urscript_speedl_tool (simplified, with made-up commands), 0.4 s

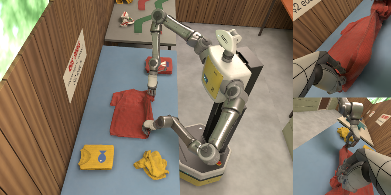R 110 1455 1355, -1 100 0, -13 0 -99, 0, tips 19 54 130, 27 64 136, 7 59 135, -11 56 132. L 82 1532 1059, 0 100 -1, 87 -1 -49, 0, tips 20 -57 129, 27 -66 137, 5 -56 134, -11 -54 131. Base. Camera 1590, 3 74 67, 100 -4 0

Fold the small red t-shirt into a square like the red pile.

right: speedl(in_tool([-0.040, 0.002, -0.007, 0.00, 0.01, 0.02]), a=5)
right: rq_move(255)
right: set_thumb([0.000, 0.000, 0.000])
right: set_index([0.000, 0.000, 0.000])
right: set_middle([0.000, 0.000, 0.000])
right: set_ring([0.000, -0.003, 0.002])
left: speedl(in_tool([-0.008, -0.019, -0.006, 0.00, 0.01, -0.02]), a=5)
left: rq_move(255)
left: set_thumb([0.000, -0.001, -0.002])
left: set_index([0.000, 0.000, 0.000])
left: set_middle([-0.001, 0.003, -0.001])
left: set_ring([0.000, 0.000, 0.000])
set_base([0.000, 0.000, 0.000])
